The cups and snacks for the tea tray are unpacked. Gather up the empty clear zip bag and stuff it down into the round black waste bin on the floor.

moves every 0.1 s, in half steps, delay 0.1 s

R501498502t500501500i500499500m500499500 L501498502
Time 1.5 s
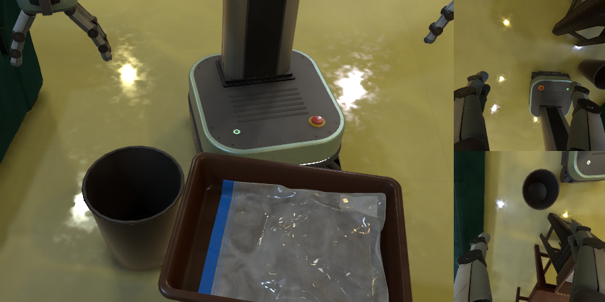C547 R435629431500600500598500521126t500425646i512574647m488574647e412555506 L618629456500600500402500479126t500575645i512426647m488426647e602598529

R519492492499502498500t500509500i500491500m500491500
R543484475496504498500t500512500i500488500m500488500
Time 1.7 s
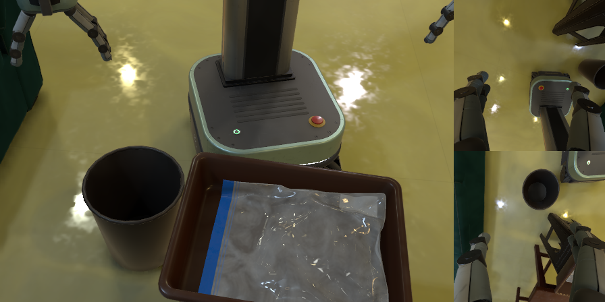C547 R435629431500600500598500521126t500426646i512573647m488573647e412555506 L618629456500600500402500479126t500575645i512426647m488426647e602598529

R569478459496508498500t500511500i500489500m500489500 L501500502
R586472449496510498500t500508499i500490499m500490499
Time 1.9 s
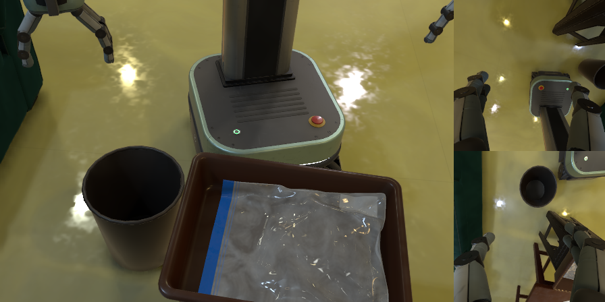C547 R441627427501600499598499519111t500435646i512563647m488563647e415560505 L618629456500600500402500479126t500575645i512426647m488426647e602598529

R593470444496510498500t500506500i500489500m500489500
R596470442493510497500t500506500i500489500m500489500
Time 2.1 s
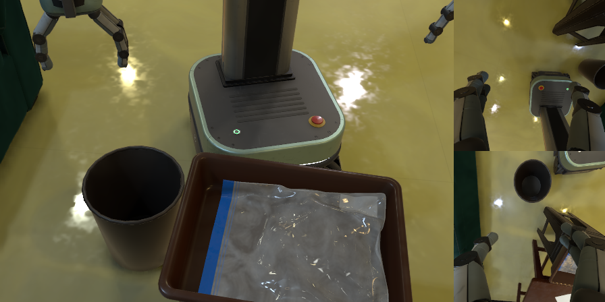C547 R450625422502600498599498516101t500440646i512557647m488557647e423570501 L618629456500600500402500479126t500575645i512426647m488426647e602598529

R595472443493510497500t500506500i500495500m500495500
R593470442496512498500t500507500i500496500m500496500
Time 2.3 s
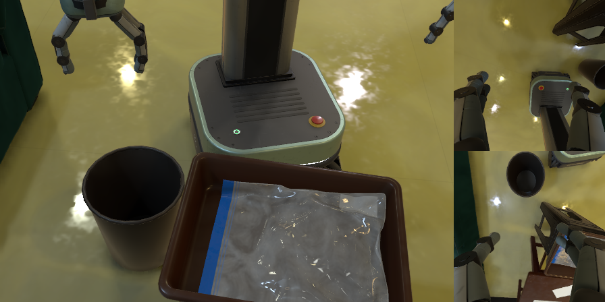C547 R459622416503600495599497512091t500443646i512551647m488551647e434578495 L618629456500600500402500479126t500575645i512426647m488426647e602598529

R593470442499512498500t500502500i500499500m500499500
R595470441497510500500t500504501i500492500m500492500
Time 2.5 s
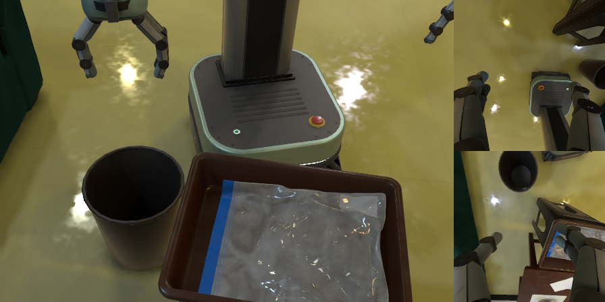C547 R469619410504600494600497508086t500447646i512550647m488550647e446583489 L618629456500600500402500479126t500575645i512426647m488426647e602598529

R595472441497510500500t500501500i500498500m500498500
R592472440499510498500
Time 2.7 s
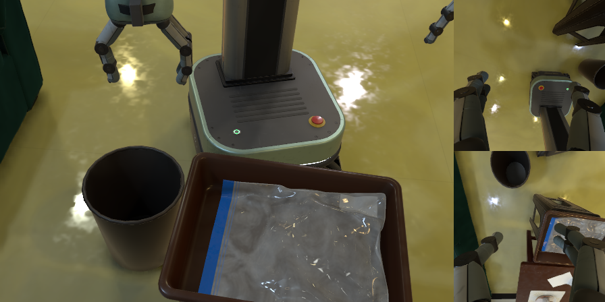C547 R478616403504600494600497505082t500448646i512546647m488546647e458585482 L618629456500600500402500479126t500575645i512426647m488426647e602598529

R592470440500510500500t500512499i500493500m500493500
R592470443501510502500t500503500i500502500m500502500
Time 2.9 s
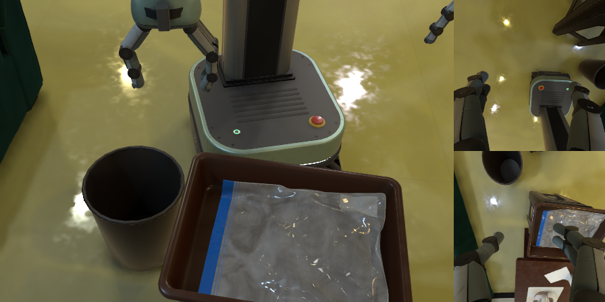C547 R488614397504600494600496501081t500449646i512547647m488547647e470584475 L618629456500600500402500479126t500575645i512426647m488426647e602598529

R592468443503510500500
R590466444504510502500t500496500
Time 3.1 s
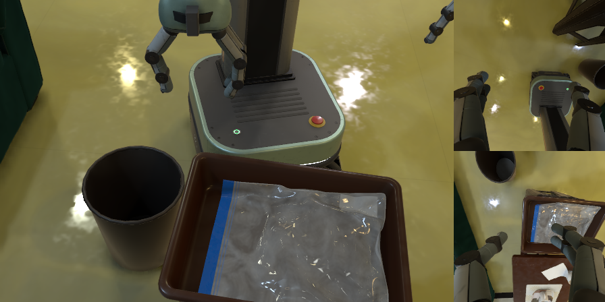C547 R497611391503600495600497497074t500454646i512545647m488545647e480581469 L618629456500600500402500479126t500575645i512426647m488426647e602598529

R590464444504510502500
R595462443504510502500
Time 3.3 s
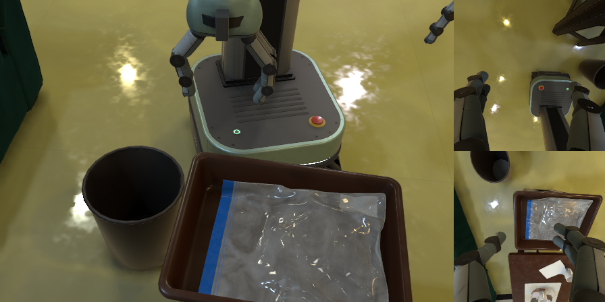C547 R506607385502600497600497493079t500451646i512548647m488548647e489575463 L618629456500600500402500479126t500575645i512426647m488426647e602598529

R586466449504510502500
R579468456502508503500
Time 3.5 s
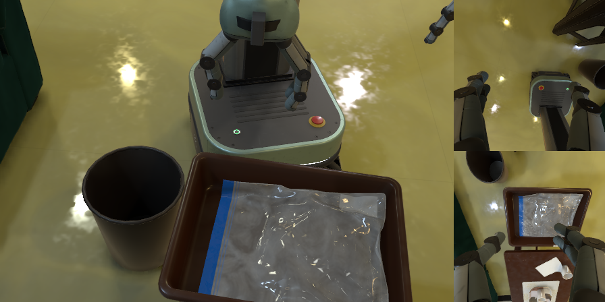C547 R516604379501600498599498490080t500451646i512548647m488548647e496567457 L618629456500600500402500479126t500575645i512426647m488426647e602598529

R570472463501508502500
R560474470501508502500
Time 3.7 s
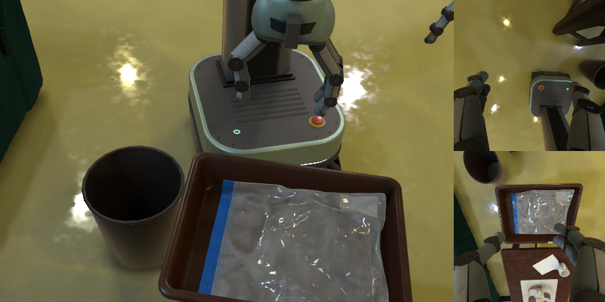C547 R524601374500600500599500487080t500451646i512548647m488548647e502557452 L618629456500600500402500479126t500575645i512426647m488426647e602598529

R543482482
R524488493
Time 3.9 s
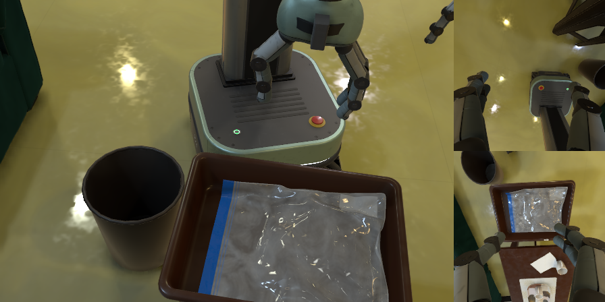C547 R530599371499600500599501484080t500451646i512548647m488548647e506547448 L618629456500600500402500479126t500575645i512426647m488426647e602598530

hold
hold
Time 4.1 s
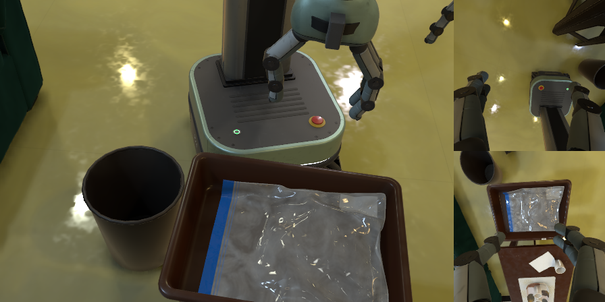C547 R532598371499600500599501484080t500451646i512548647m488548647e508541447 L618629456500600500402500479126t500575645i512426647m488426647e602598530

hold
hold
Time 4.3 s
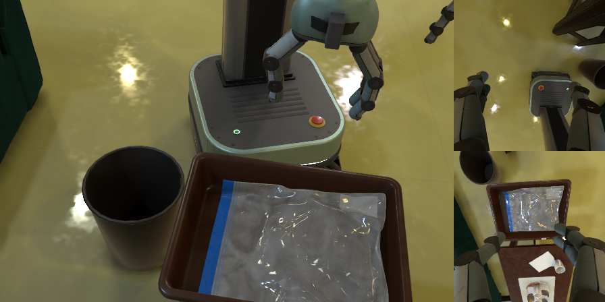C547 R532598371499600500599501484080t500451646i512548647m488548647e507541447 L618629456500600500402500479126t500575645i512426647m488426647e602598530

hold
R497496507
hold
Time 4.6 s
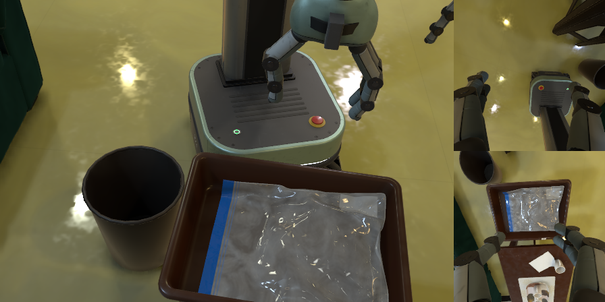C547 R532598371500600500599500484080t500451646i512548647m488548647e507541447 L618629456500600500402500479126t500575645i512426647m488426647e602598530

hold
hold
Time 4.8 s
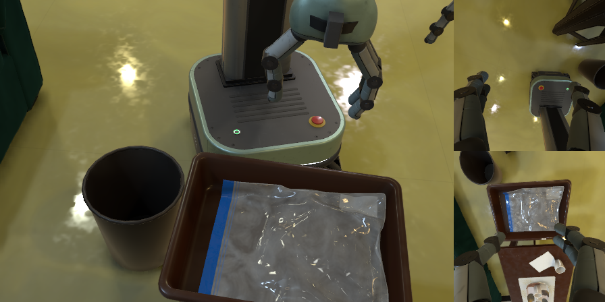C547 R532598371500600500599500484080t500451646i512548647m488548647e507543447 L618629456500600500402500479126t500575645i512426647m488426647e602598530

R498498504
R498502504 L498504501
R498512504e499512498 L498512501e500514497
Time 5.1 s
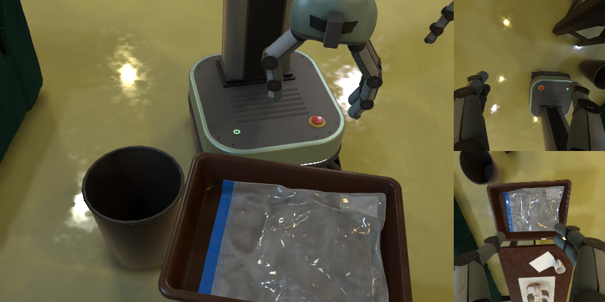C547 R532598371500600500599500484080t500451646i512548647m488548647e507543447 L618629456500600500402500479126t500575645i512426647m488426647e602598530

R498522504e499522498 L500522503e500526497
R498530504e499532498 L500530503e502536496
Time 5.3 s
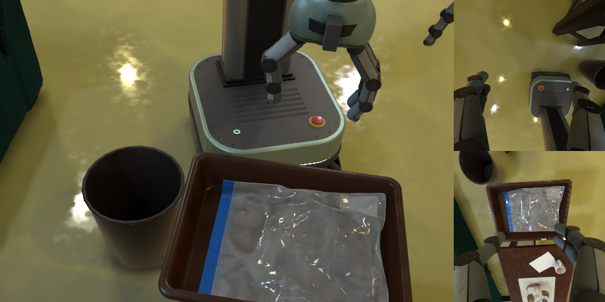C547 R531600371500600500599500484080t500451646i512548647m488548647e507543447 L618631456500600500402500479126t500575645i512426647m488426647e602598530

R500534503e499534498 L500536500e500538497
R500544503e499540498 L500546500e502542499
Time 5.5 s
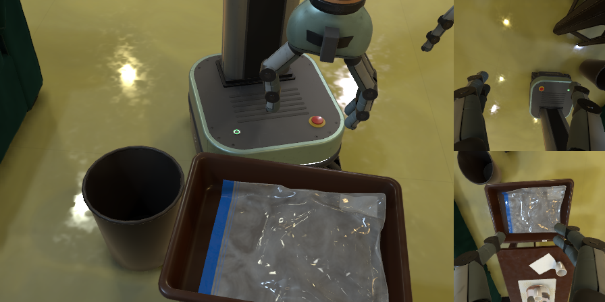C547 R531603371500600500599500484080t500451646i512548647m488548647e507547447 L618635456500600500402500479126t500575645i512426647m488426647e602602530

R498552504e499542498 L498552501e501544502
R498550504e499540498 L500550503e501544502
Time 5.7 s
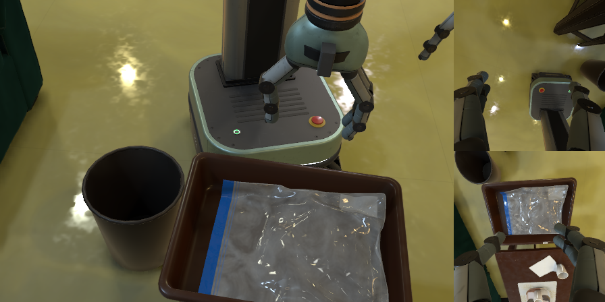C547 R531609371500600500599500484080t500451646i512548647m488548647e507552447 L618640456500600500402500479126t500575645i512426647m488426647e602607530

R500546503e499538498 L500546503e500544500
R500544503e499540498 L500544503e502546499
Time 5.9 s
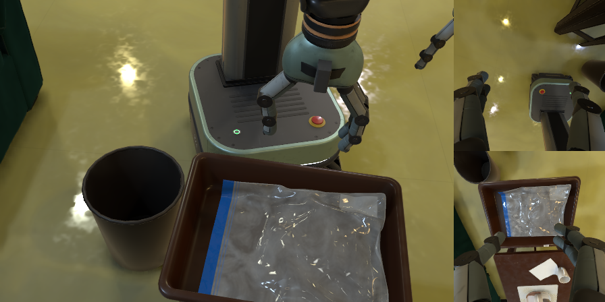C547 R531614371500600500599500484080t500451646i512548647m488548647e507556447 L618645456500600500402500479126t500575645i512426647m488426647e602611530

R500542503e499542498 L498542501e500546497
R498542504e499542498 L500542500e500544497
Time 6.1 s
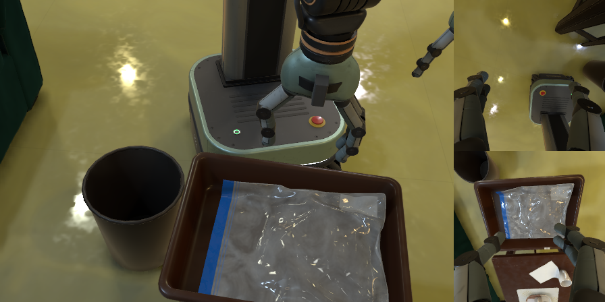C547 R531619371500600500599500484080t500451646i512548647m488548647e507561447 L618650456500600500402500479126t500575645i512426647m488426647e602616530

R498544504e499542498 L500544500e500544497
R500540503e499540498 L501542502e500544497
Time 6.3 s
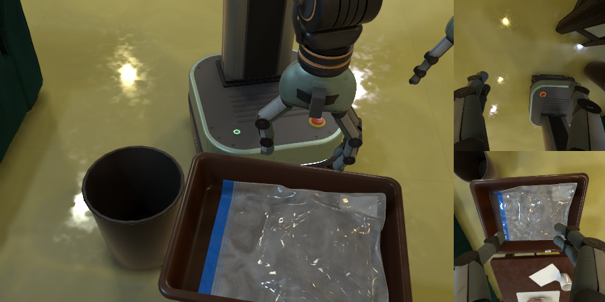C547 R531623371500600500599500484080t500451646i512548647m488548647e507566447 L618655456500600500402500479126t500575645i512426647m488426647e602621530

R500542503e499542498 L498542501e500546497
R500544503e499542498 L498544501e500546497
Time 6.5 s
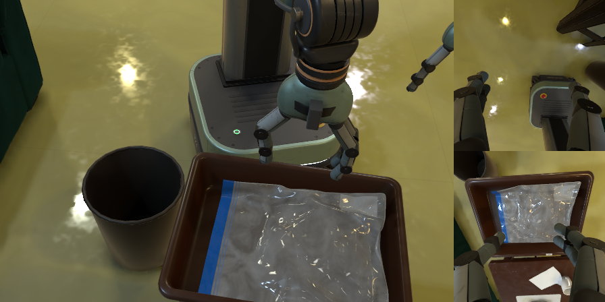C547 R531628371500600500599500484080t500451646i512548647m488548647e507570447 L618659456500600500402500479126t500575645i512426647m488426647e602625530

R498546504e499542498 L498546501e502544499
R498542504e499542498 L500544503e502544499
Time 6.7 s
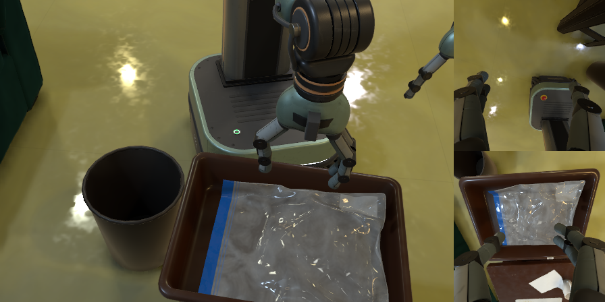C547 R531633371500600500599500484080t500451646i512548647m488548647e507575447 L618664456500600500402500479126t500575645i512426647m488426647e602630530

R500542503e499540498 L501544502e502544499
R500540503e499540498 L500540500e500544497
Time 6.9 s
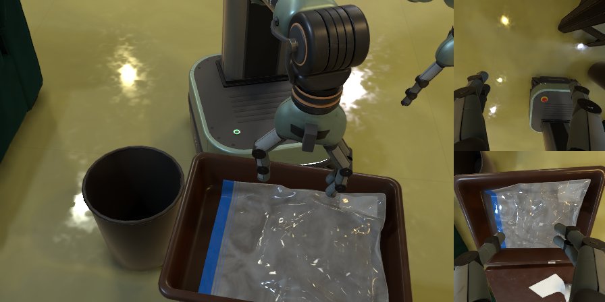C547 R531637371500600500599500484080t500451646i512548647m488548647e507580447 L618669456500600500402500479126t500575645i512426647m488426647e602635530

R500544503e499542498 L500544500e500544497
R500542503e499542498 L498542501e500544497
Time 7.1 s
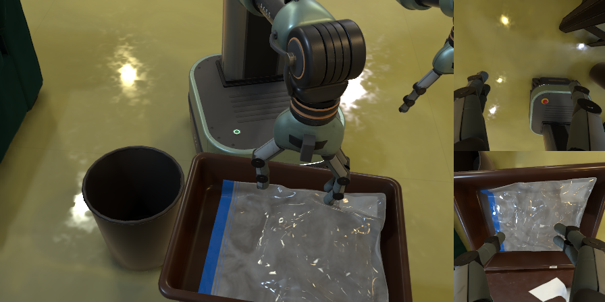C547 R531642371500600500599500484080t500451646i512548647m488548647e507584447 L618673456500600500402500479126t500575645i512426647m488426647e602639530

R498544504e499542498 L500544503e502546499
R500542503e499542498 L500542503e502546499
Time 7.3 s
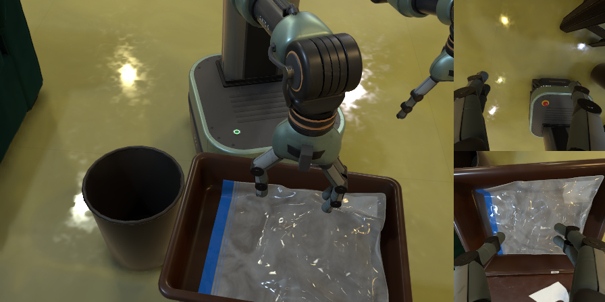C547 R531647371500600500599500484080t500451646i512548647m488548647e507589447 L618678456500600500402500479126t500575645i512426647m488426647e602644530

R500544503e499542498 L500544500e502546499
R500544503e499542498 L500546500e500544497
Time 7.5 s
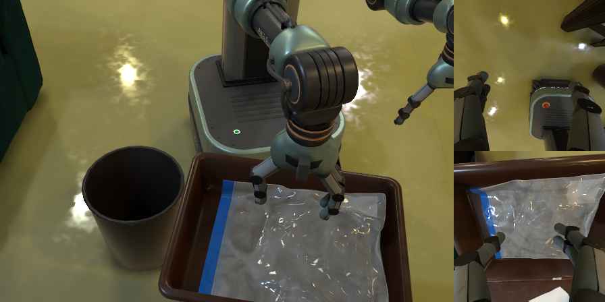C547 R531651371500600500599500484080t500451646i512548647m488548647e507594447 L618683456500600500402500479126t500575645i512426647m488426647e602649530

R500540503e500542500 L500542500e500544497
R500544503e499544498 L498544501e500546500
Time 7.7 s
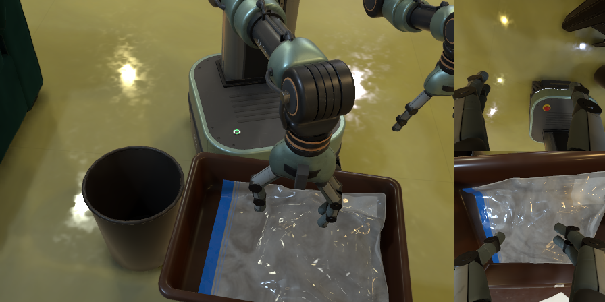C547 R531656371500600500599500484080t500451646i512548647m488548647e507598447 L618688456500600500402500479126t500575645i512426647m488426647e602653530

R500544503e499542498 L498544501e500546500
R498544504e499542498 L500544503e500544500
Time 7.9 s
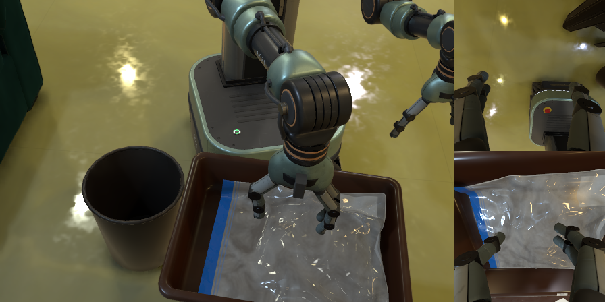C547 R532661371500600500599500484080t500451646i512548647m488548647e507603447 L618692456500600500402500479126t500575645i512426647m488426647e602658530

R498538504e499542498 L501540502e502544499
R500530503e499540498 L500530500e501542494
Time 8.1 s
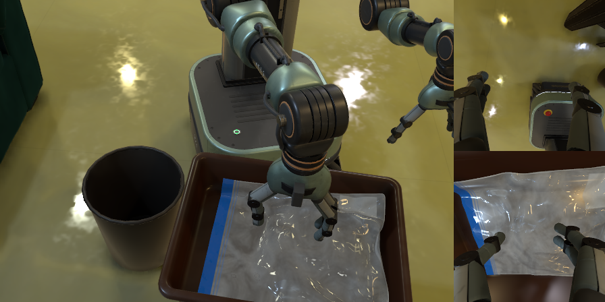C547 R531665371500600500599500484080t500451646i512548647m488548647e507608447 L618697456500600500402500479126t500575645i512426647m488426647e602663530

R500522503e499532498 L500522500e501536494
R500512503e499518498 L498512501e500522497
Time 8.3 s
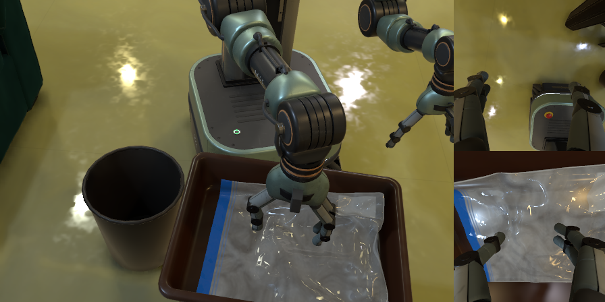C547 R531669371500600500599500484080t500451646i512548647m488548647e507612447 L618700456500600500402500479126t500575645i512426647m488426647e602667530

hold
hold
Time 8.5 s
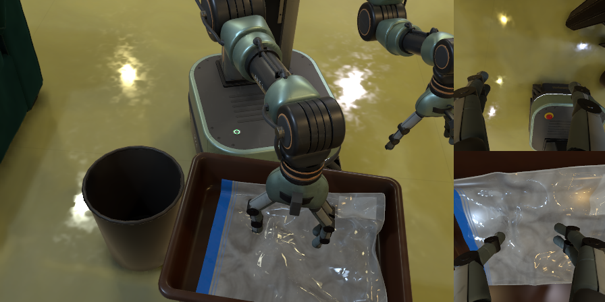C547 R532670371500600500599500484080t500451646i512548647m488548647e507615447 L618701456500600500402500479126t500575645i512426647m488426647e602670529

hold
hold
hold
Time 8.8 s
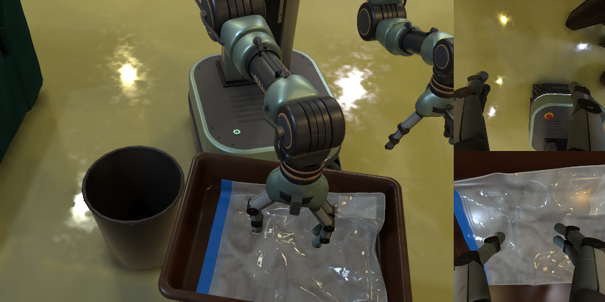C547 R531670371500600500599500484080t500451646i512548647m488548647e507615447 L618701456500600500402500479126t500575645i512426647m488426647e602670529

R498500501 L500500500
R498504501
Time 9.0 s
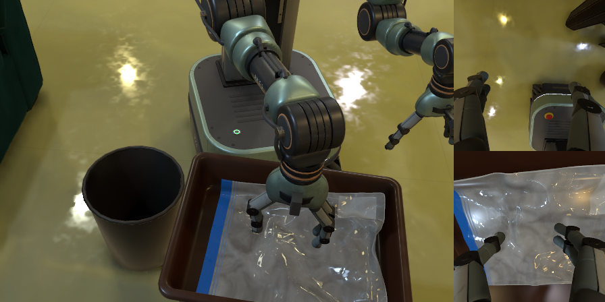C547 R531670371500600500599500484080t500451646i512548647m488548647e507615447 L618701456500600500402500479126t500575645i512426647m488426647e602670529

R498506501499502498500
R500508503
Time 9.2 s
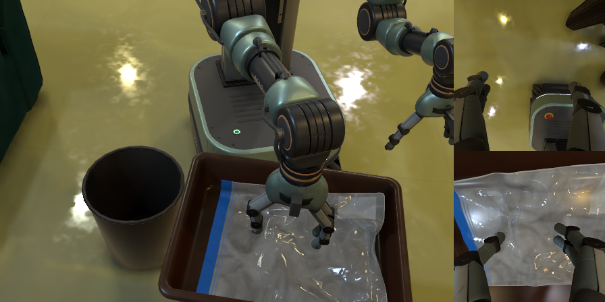C547 R531670371500600500599500484080t500451646i512548647m488548647e507614447 L618701456500600500402500479126t500575645i512426647m488426647e602670529

R500510503
R500510503
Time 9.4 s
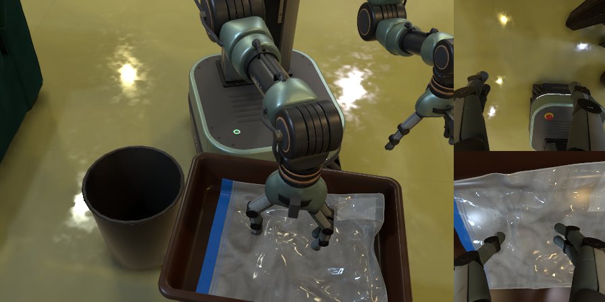C547 R531671371500600500599500483080t500451646i512548647m488548647e507615447 L618701456500600500402500479126t500575645i512426647m488426647e602670529

R500498503
hold
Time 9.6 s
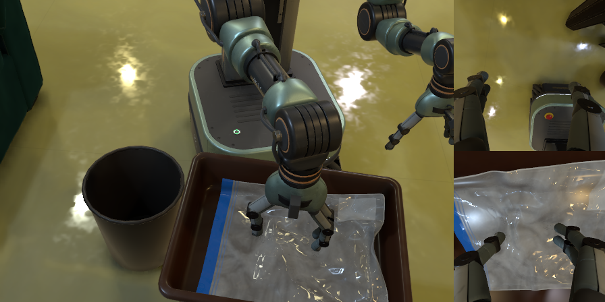C547 R532672371501600499599499484080t500451646i512548647m488548647e507615447 L618701456500600500402500479126t500575645i512426647m488426647e602670529

hold
hold
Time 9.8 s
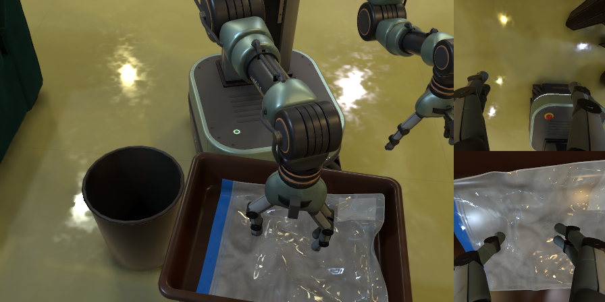C547 R532671371501600500599499483080t500451646i512548647m488548647e507615447 L618701456500600500402500479126t500575645i512426647m488426647e602670529

Ri500499500
hold
Rt500503500i500498500m500498500
R498498504t500505500i500495500m500496500
Rt500504500m500496500
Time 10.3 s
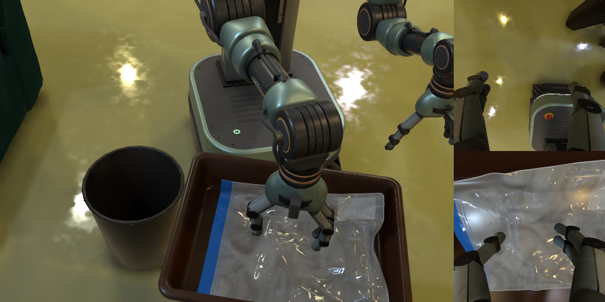C547 R532671371500600500599500483080t500451646i512548647m488548647e507615447 L618701456500600500402500479126t500575645i512426647m488426647e602670529

Ri500495500m500495500
Rt500502500i500495500m500495500
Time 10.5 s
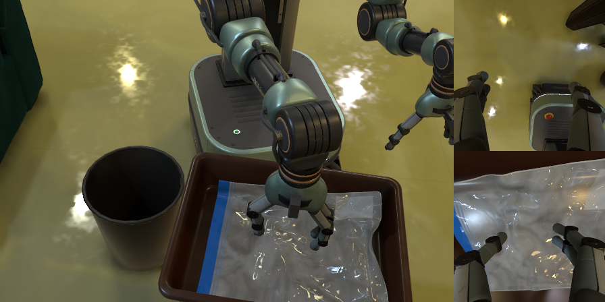C547 R531671371500600500599500484073t500455646i512545647m488545647e507616447 L618701456500600500402500479126t500575645i512426647m488426647e602670529

R500502503i500495500m500495500
Rt500504500i500495500m500495500
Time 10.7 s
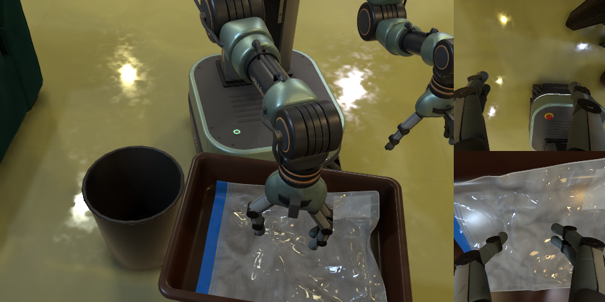C547 R531671371500600500599500484070t500455646i512543647m488543647e507616447 L618701456500600500402500479126t500575645i512426647m488426647e602670529

R500504503t500504500i500495500m500495500
Rt500505500i500495500m500495500
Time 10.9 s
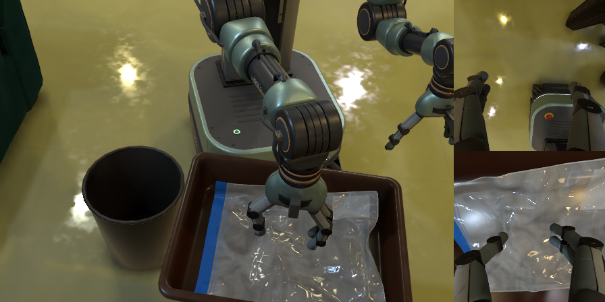C547 R532671371500600499599499484067t500456646i512540647m488541647e507616447 L618701456500600500402500479126t500575645i512426647m488426647e602670529

Ri500495500m500495500
Rt500505500i500495500m500495500
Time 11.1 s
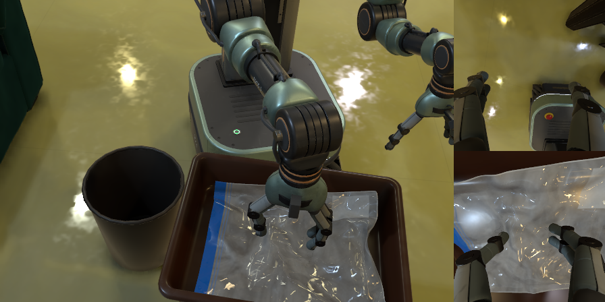C547 R532671371501600499599499484064t500457646i512539647m488539647e507616447 L618701456500600500402500479126t500575645i512426647m488426647e602670529

Rt500505500i500495500m500495500
Ri500495500m500495500
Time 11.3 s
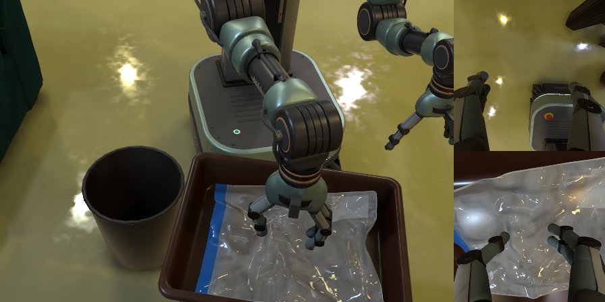C547 R532671371500600499599499483062t500459646i512537647m488537647e507615447 L618701456500600500402500479126t500575645i512426647m488426647e602670529

Rt500505500i500495500m500495500
Rt500505500i500495500m500495500
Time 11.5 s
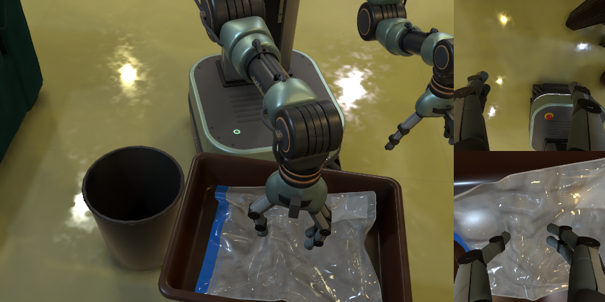C547 R532671371500600499599499483058t500460646i512536647m488536647e507615447 L618701456500600500402500479126t500575645i512426647m488426647e602670529

Rt500505500i500495500m500495500
R498504504t500505500i500495500m500495500
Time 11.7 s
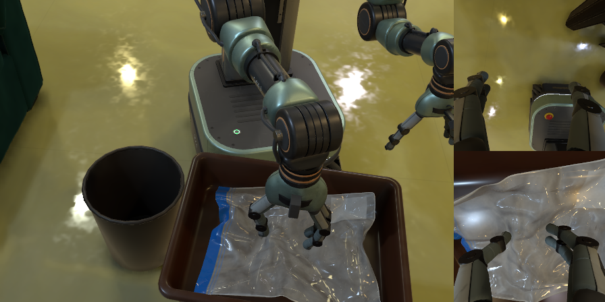C547 R532671371500600499599499483055t500462646i512534647m488534647e507615447 L618701456500600500402500479126t500575645i512426647m488426647e602670529

Rt500506500i500495500m500494500
Ri500495500m500494500
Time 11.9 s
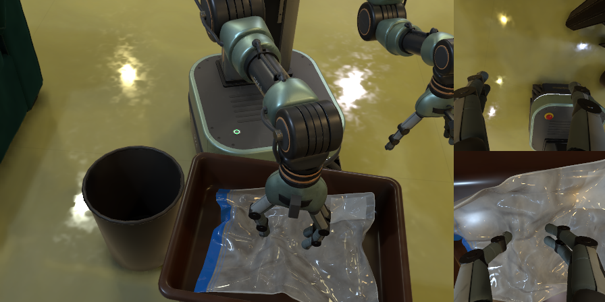C547 R532671371500600499599500483052t500463646i512533647m488531647e507615447 L618701456500600500402500479126t500575645i512426647m488426647e602670529

Rt500506500i500494500m500494500
Rt500506500m500494500
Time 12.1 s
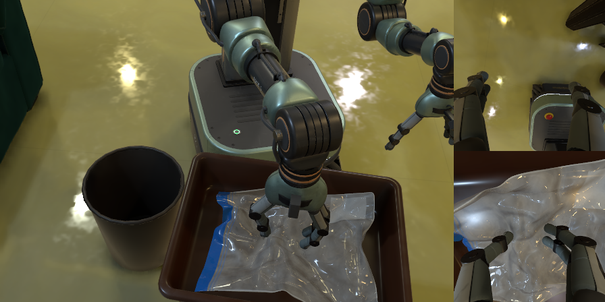C547 R531671371500600499599500483048t500465646i512531647m488528647e507615447 L618701456500600500402500479126t500575645i512426647m488426647e602670529

Rt500506500i500494500m500494500
R500504503t500507499i500494499m500494499
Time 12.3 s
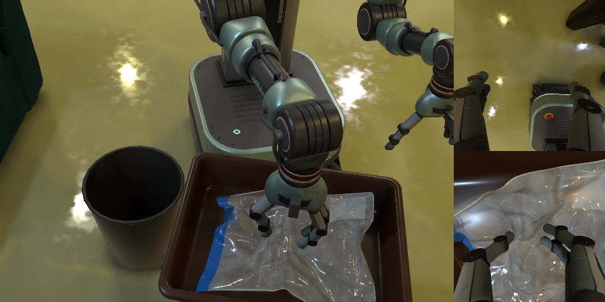C547 R531671371500600499599500483043t500467646i512530647m488525647e507615447 L618701456500600500402500479126t500575645i512426647m488426647e602670529

Rt500507499i500494499m500494499
Rt500507500i500494500m500494500
